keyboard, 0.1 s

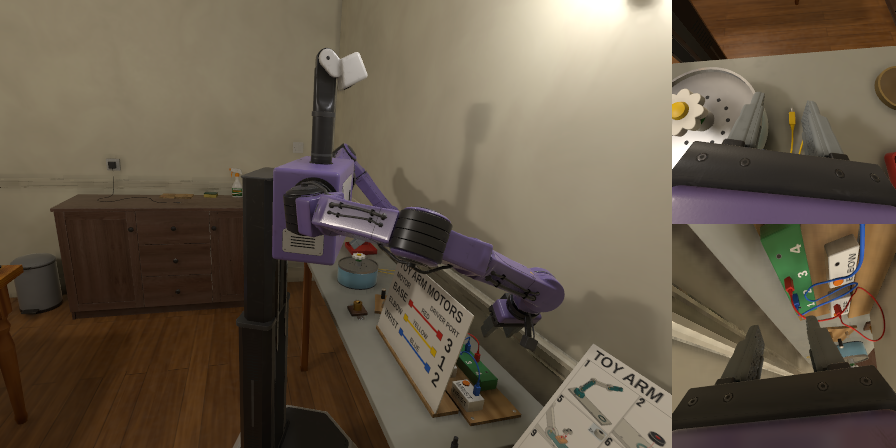R 442 495 804, -4 84 55, -100 0 -7, 50. L 113 540 1524, -75 64 -17, -6 18 98, 45. Base. Camera 1442, 2 28 96, 100 -6 0

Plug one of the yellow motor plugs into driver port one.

L> a5 f12 w5 i2 q1 j1
